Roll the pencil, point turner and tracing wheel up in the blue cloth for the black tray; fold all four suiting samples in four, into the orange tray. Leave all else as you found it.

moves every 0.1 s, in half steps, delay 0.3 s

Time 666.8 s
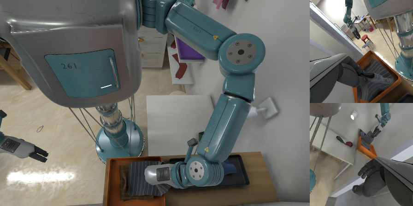C560 R402668281508600497594491468033t515523624i521570626m504571625e319597326 L512652261504600500600496507000t514461625i521450625m504452626e555566315

L476516500501500482500e471496478
L478518501502500484500e468498477
L478516501502500484500e470496481
L478516501502500484500
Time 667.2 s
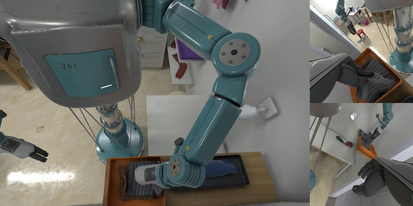C560 R402668281508600497594491468033t515523624i521570626m504571625e319597326 L507656262518598501598482507000t514461625i521450625m504452626e549564311

L478518499500500485500
L480518500500500485500e465500480
L483516501501500487500e472502486
L485516500501500488500e475508487
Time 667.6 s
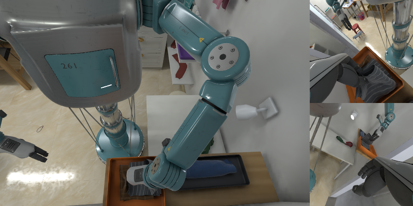C560 R402668281508600497594491468033t515523624i521570626m504571625e319597326 L502660262530595502595470507000t514461625i521450625m504452626e542563306

L487516499500500489500e474510485
L485514500500502489500e478508490
L485514500500502489500e475508489
L487516499501500488500e473512488
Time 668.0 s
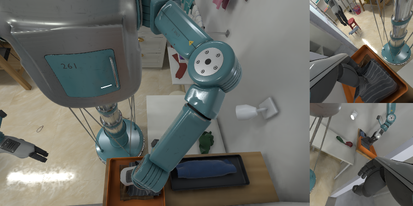C560 R402668281508600497594491468033t515523624i521570626m504571625e319597326 L500663262538592503592462506000t514461625i521450625m504452626e536564303

L488514499500500491500e478512490
L489514500501500493500e482512493
L490514502499500494500e486514493
L492514501499500494500e486510493
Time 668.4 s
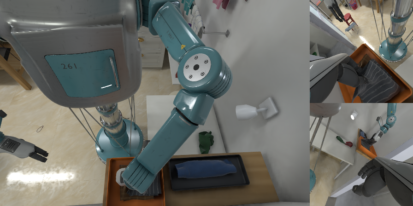C560 R402668281508600497594491468033t515523624i521570626m504571625e319597326 L497666261546589503589454506000t514461625i521450625m504452626e531567301

L494508501500500496500e490508498
hold
hold
hold
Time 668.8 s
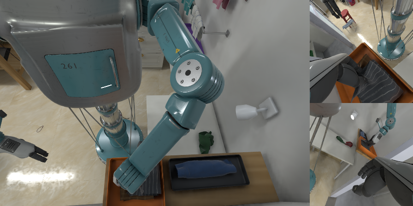C560 R402668281508600497594491468033t515523624i521570626m504571625e319597326 L495668262549587503587451506000t514461625i521450625m504452626e528569300

hold
hold
L501500502
hold
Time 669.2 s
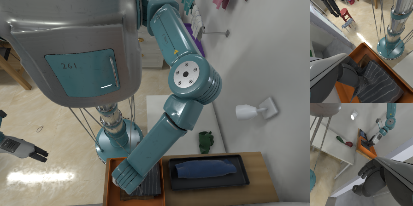C560 R402668281508600497594491468033t515523624i521570626m504571625e319597326 L495669262550587503587450506000t514461625i521450625m504452626e528569300

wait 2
Lt502484494i499510496m500505497
Lt501496497i500499499m500495498
Lt501510499i500485500m500482500e505506502
Lt501515500i500481500m500480499
Lt501516501i500481500m500483500
Lt500509501i500491500m500493500
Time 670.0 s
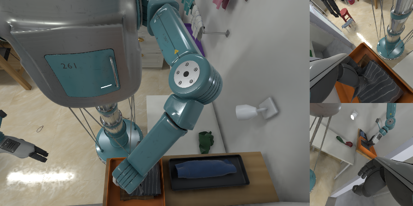C560 R402668281508600497594491468033t515523624i521570626m504571625e319597326 L495668262550587503586450506000t514461624i521449625m504449625e529569300

Lt500503500m500498500
hold
Li500501500
hold
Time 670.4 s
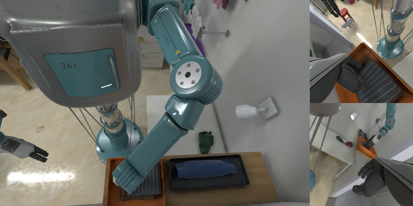C560 R402668281508600497594491468033t515523624i521570626m504571625e319597326 L495669262550587503586450506031t515476625i521430625m504430625e529570300

hold
Le505504502
hold
L498500501e508510503
Le511514504
L500500500501500502500
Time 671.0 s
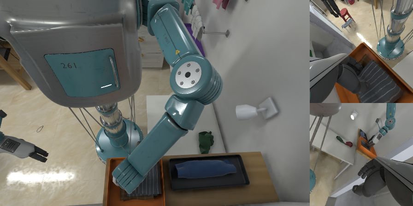C560 R402668281508600497594491468033t515523624i521570626m504571625e319597326 L495669262550587503587450506030t515476624i521431625m504431625e530570300

hold
L500498500499500503500e510510502
Le513510505
hold
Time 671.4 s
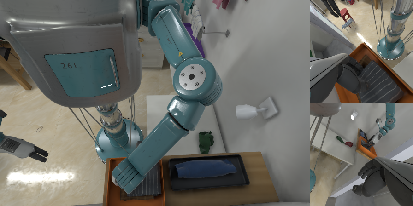C560 R402668281508600497594491468033t515523624i521570626m504571625e319597326 L495668262549587504587451506030t515476624i521431625m504431625e531572301

L500500500
hold
hold
L491500500501500502500
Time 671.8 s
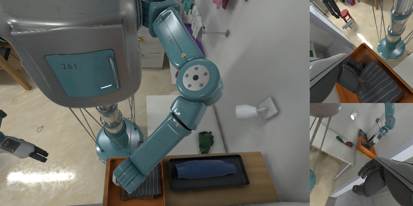C560 R402668281508600497594491468033t515523624i521570626m504571625e319597326 L495668262548587503587452506030t515476624i521431625m504431625e533574301

L484500498500500504500e501508502
L481498497500500504500e500518500
L483498496500500504500e503516503
L486500498499500507500
L488496499499500512500
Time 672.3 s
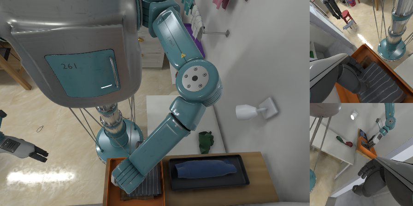C560 R402668281508600497594491468033t515523624i521570626m504571625e319597326 L492668262546589503588453506030t515476624i521431625m504431625e533576302

L489496500499500513500
L489494500499500513500
L495484502498498516500
L502470504498496521500
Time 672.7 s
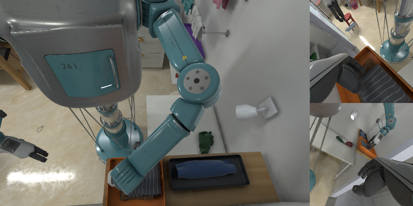C560 R402668281508600497594491468033t515523624i521570626m504571625e319597326 L489668261540592503591460506030t515476624i521431625m504431625e535577302

L506462504499496522500
L507462506498494525500
L517466510497490523500
L531468515497486523500
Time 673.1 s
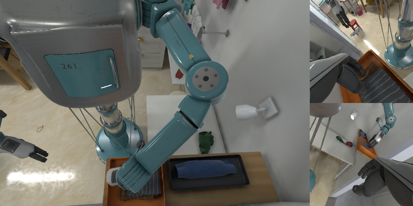C560 R402668281508600497594491468033t515523624i521570626m504571625e319597326 L488663262529596502595471508030t515476624i521431625m504431625e542577306

L538466516496486521500
L539468518496484521500
L538468516496484521500
L535472515498486521500
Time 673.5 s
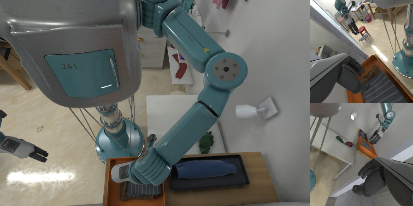C560 R402668281509600497594491468033t515523624i521570626m504571625e319597326 L492656264512599501598488516030t515476624i521431625m504431625e555576315

L522482510499492513500
hold
hold
hold
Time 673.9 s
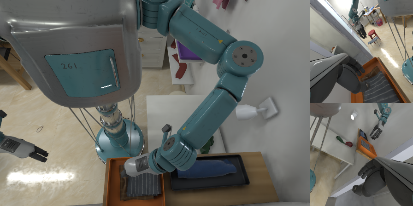C560 R402668281508600497594491468033t515523624i521570626m504571625e319597326 L499650267498600499596502527030t515476624i521431625m504431625e564577325

L500500500
hold
hold
L496500500499498503500
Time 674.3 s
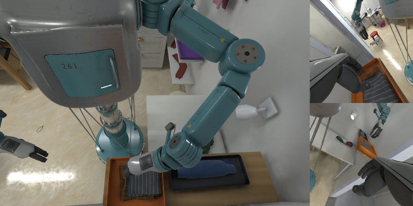C560 R402668281508600497594491468033t515523624i521570626m504571625e319597326 L499649268497600499596503527030t515476624i521431625m504431625e564577325

L487502501498498505500
L481502502498498510500
L475502502500496515500
L469500503498494521500
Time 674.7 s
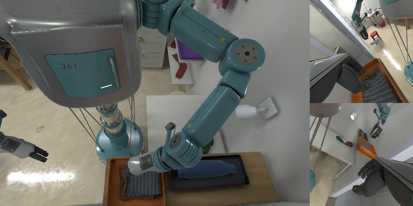C560 R402668281508600497594491468033t515523624i521570626m504571625e319597326 L499649268495600499596505528030t515476624i521431625m504431625e565577325

L463500505497492523500e504536514
L460500504498490525500e503544516
L461498502498486529500e505544522
L463494501497482532500e504548524
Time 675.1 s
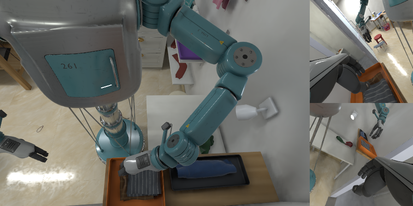C560 R402668281508600497594491468033t515523624i521570626m504571625e319597326 L492650268484599497594516531030t515476624i521431625m504431625e565583327

L467492499497480532500e505552531
L474490496497476534500e502556534
L483490492497472534500e503556540
L493490490497468534500
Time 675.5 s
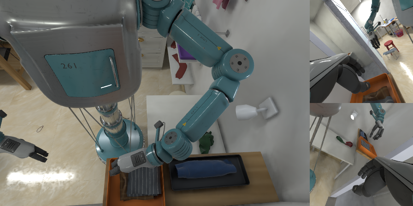C560 R402668281508600497594491468033t515523624i521570626m504571625e319597326 L483648268464593493584536540030t515476624i521431625m504431625e566593332

L506494489499464533500
L521496488500460530500
L535502489503456527500
L551508491506452524500
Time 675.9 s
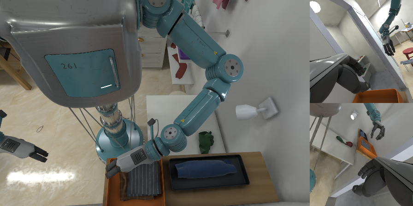C560 R402668281508600497594491468033t515523624i521570626m504571625e319597326 L480646266445582482563555555030t515476624i521431625m504431625e566604341

L563516494506450519500
L575524502509450516500
L585532509512450512500
L595538517514448507500e497518578
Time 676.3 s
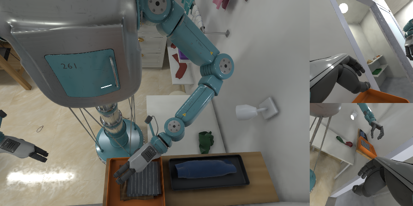C560 R402668281508600497594491468033t515523624i521570626m504571625e319597326 L488646263440571464530562573030t515476624i521431625m504431625e567612355

L601542526514448502500e495514579
L604546537517450499500e496504576
L603546546521452497500e499496572
L603548555522456495500e499490568
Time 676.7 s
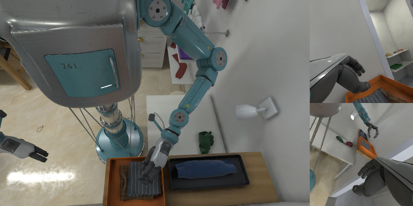C560 R402668281508600497594491468033t515523624i521570626m504571625e319597326 L507653265451571450496556583030t515476624i521431625m504431625e566616371

L600546563523458492500e500484564
L594542570524460490500e500480559
L587538573526464489500e502478554
L581534574525468487500e501476548
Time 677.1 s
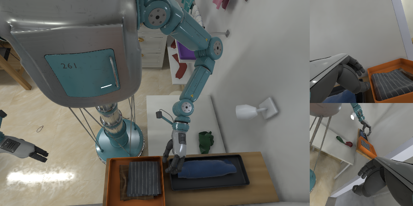C560 R402668281508600497594491468033t515523624i521570626m504571625e319597326 L530663275470580448469544584030t515476624i521431625m504431625e566614386

L574528574525472487500e501474541
L566522571525474487500e503472536
L558518568523478488500e503474531
L551512565521480488500e503474527
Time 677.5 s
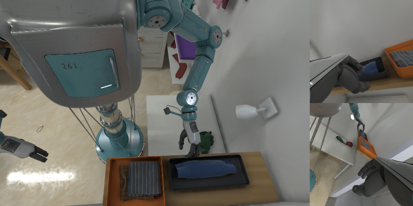C560 R402668281508600497594491468033t515523624i521570626m504571625e319597326 L550671291490590458451532581030t515476624i521431625m504431625e567608396

L544510559520482491500e502476523
L536508552518486492500e501478517
L531504545516488491500e502480514
L526502539514490492500e503484512
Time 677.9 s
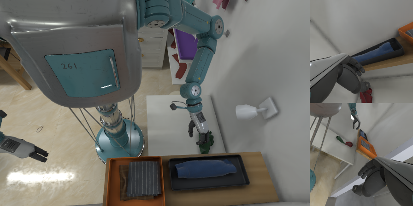C560 R402668281508600497594491468033t515523624i521570626m504571625e319597326 L563675308504597474440523576030t515476624i521431625m504431625e567603402

L520502531511492495500
L512502523509494496500
L506500515
L505500507
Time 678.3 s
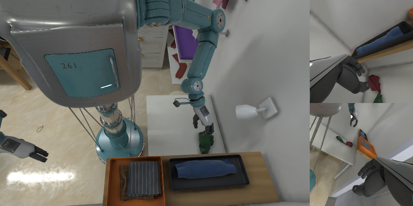C560 R402668281508600497594491468033t515523624i521570626m504571625e319597326 L569676316510598484436519574030t515476624i521431625m504431625e568599405

hold
hold
hold
R500502500 L500502500
